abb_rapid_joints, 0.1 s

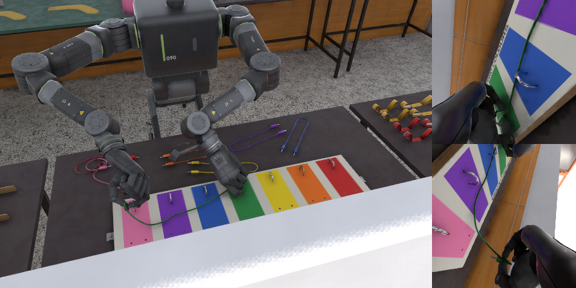R joints 101 50 -102 91 33 -27 -5, 710 -259 123, 79 -36 -50, 42 91 1, 0, tips 17 34 107, 19 55 108, 7 44 66, -10 41 60, -21 41 54. L joints 92 2 -96 66 40 -93 57, 629 51 22, -2 55 -84, -100 -4 0, 11, tips 17 -28 107, 18 -63 107, 7 -44 69, -10 -42 61, -22 -41 56. Torso joints 192. Base. Camera 1253 -177 748, -74 19 -65, 26 96 -1
T_ROB_R: MoveAbsJ [101.0,50.2,-102.2,91.1,33.1,-26.8,-5.3], vmax, fine, tool0;
T_ROB_R: g_MoveTo 0.4;
T_ROB_R: Set_thumb [17.5,34.1,106.6];
T_ROB_R: Set_index [18.6,55.1,108.1];
T_ROB_R: Set_middle [6.5,43.8,66.5];
T_ROB_R: Set_ring [-9.7,41.0,59.5];
T_ROB_R: Set_little [-21.3,40.5,54.1];
T_ROB_L: MoveAbsJ [91.7,2.0,-96.3,65.6,39.8,-93.3,57.3], vmax, fine, tool0;
T_ROB_L: g_MoveTo 10.8;
T_ROB_L: Set_thumb [17.0,-27.9,106.5];
T_ROB_L: Set_index [17.7,-63.4,107.1];
T_ROB_L: Set_middle [6.6,-43.9,68.7];
T_ROB_L: Set_ring [-9.7,-41.7,61.0];
T_ROB_L: Set_little [-21.9,-40.8,55.6];
Set_torso [191.6];
Set_base [0.0,0.0,0.0];

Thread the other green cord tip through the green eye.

T_ROB_R: g_MoveTo 0.5;
T_ROB_R: Set_thumb [17.7,36.2,105.1];
T_ROB_R: Set_index [19.1,51.0,105.5];
T_ROB_R: Set_middle [6.5,43.8,67.0];
T_ROB_R: Set_ring [-9.8,41.2,59.2];
T_ROB_R: Set_little [-20.9,40.5,54.1];
T_ROB_L: g_MoveTo 16.3;
T_ROB_L: Set_thumb [17.3,-25.5,106.9];
T_ROB_L: Set_index [16.3,-68.7,107.7];
T_ROB_L: Set_middle [6.6,-43.9,73.7];
T_ROB_L: Set_ring [-9.7,-41.8,62.3];
T_ROB_L: Set_little [-21.9,-40.8,57.6];
Set_base [0.0,0.1,0.0];
